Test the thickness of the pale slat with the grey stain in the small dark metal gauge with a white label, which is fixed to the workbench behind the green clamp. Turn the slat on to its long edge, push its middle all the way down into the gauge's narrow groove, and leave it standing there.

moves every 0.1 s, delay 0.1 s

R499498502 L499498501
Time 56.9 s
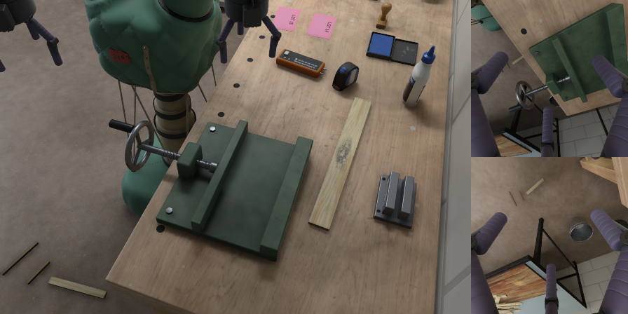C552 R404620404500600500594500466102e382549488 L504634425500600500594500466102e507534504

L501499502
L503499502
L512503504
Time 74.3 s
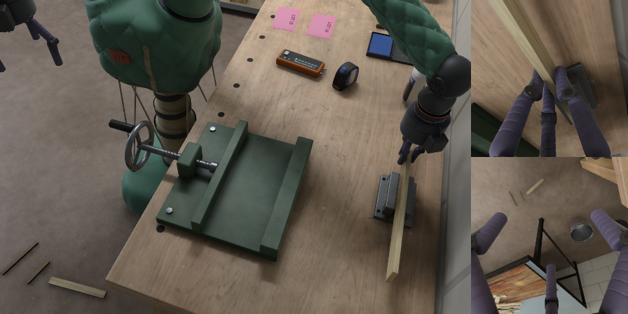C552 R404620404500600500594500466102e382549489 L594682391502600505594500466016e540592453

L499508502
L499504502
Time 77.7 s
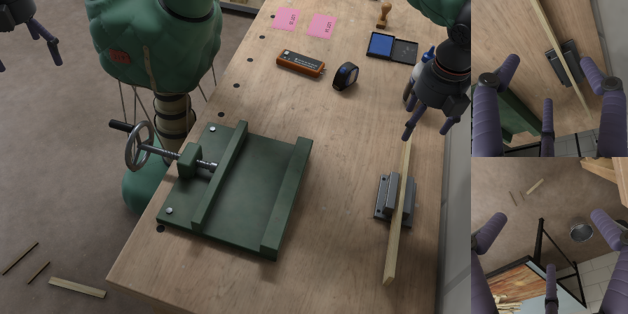C552 R404620404500600500594500466102e382549489 L592654390502600505594500466080e537580456

hold
L499498502
hold
hold
hold
hold
hold
hold
hold
hold
hold
hold
hold
hold
hold
hold
hold
hold
hold
hold
hold
hold
hold
hold
hold
hold
hold
hold
hold
hold
hold
hold
hold
hold
hold
hold
hold
hold
L499498502
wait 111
done
